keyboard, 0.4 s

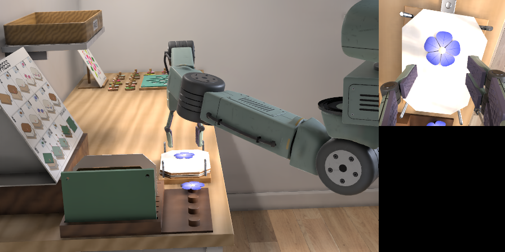R -31 507 1693, 0 100 1, 99 0 16, 68. Base. Camera 587, -1 27 96, 100 3 0

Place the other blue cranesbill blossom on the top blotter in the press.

> d8 r12 s82 e6 j1
